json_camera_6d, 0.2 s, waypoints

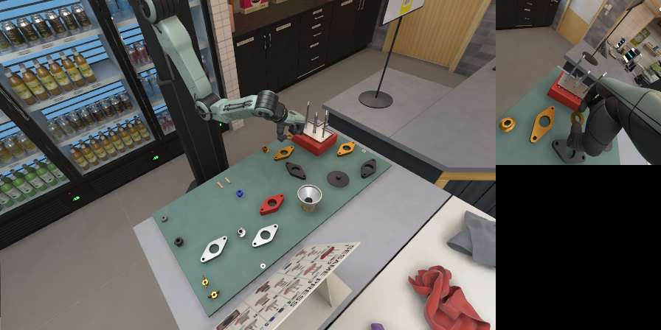R 178 -118 1040, 11 68 73, 82 -47 32, 15, tips 22 32 129, 23 78 130, 8 54 76, -14 52 68. Base. Camera 1685, -10 -69 -72
{"arm": {"position": [0.178, -0.118, 1.040], "rotation": [-0.557, -0.563, 0.610, 0.824, -0.469, 0.319], "gripper": 0.015, "thumb": [0.022, 0.032, 0.129], "index": [0.023, 0.078, 0.130], "middle": [0.008, 0.054, 0.076], "ring": [-0.014, 0.052, 0.068]}, "base": [0.000, 0.000, 0.000]}

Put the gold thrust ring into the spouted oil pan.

{"arm": {"position": [0.215, -0.147, 1.028], "rotation": [-0.678, -0.480, 0.556, 0.726, -0.555, 0.406], "gripper": 0.000, "thumb": [0.022, 0.036, 0.127], "index": [0.024, 0.072, 0.128], "middle": [0.008, 0.054, 0.076], "ring": [-0.014, 0.052, 0.068]}, "base": [0.000, 0.000, 0.000]}
